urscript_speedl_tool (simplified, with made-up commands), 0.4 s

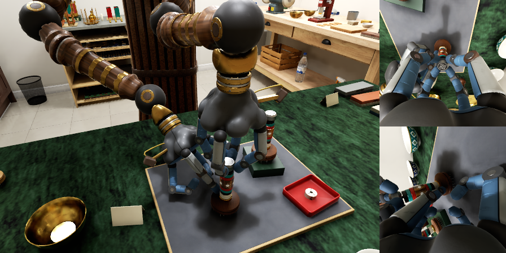R 49 464 426, 58 61 -54, 13 59 80, 16, tips 0 -1 179, 35 0 132, 0 34 132, -34 0 132. L 72 363 402, 0 100 0, 90 0 -44, 27, tips 0 24 177, 24 1 177, 0 -22 177, -22 0 177. Base. Camera 527, -2 55 83, 100 3 0

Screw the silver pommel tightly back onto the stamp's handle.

right: speedl(in_tool([-0.007, -0.008, -0.010, 0.00, 0.00, 0.00]), a=5)
right: rq_move(238)
right: set_thumb([0.000, 0.003, -0.002])
right: set_index([0.000, 0.000, 0.000])
right: set_middle([0.000, 0.000, 0.000])
right: set_ring([0.000, 0.000, 0.000])
left: speedl(in_tool([0.000, 0.000, 0.000, 0.00, 0.02, 1.06]), a=5)
left: rq_move(214)
left: set_thumb([0.000, 0.025, 0.009])
left: set_index([0.037, -0.004, 0.016])
left: set_middle([-0.003, -0.035, 0.016])
left: set_ring([-0.034, 0.002, 0.016])
set_base([0.000, 0.000, 0.000])
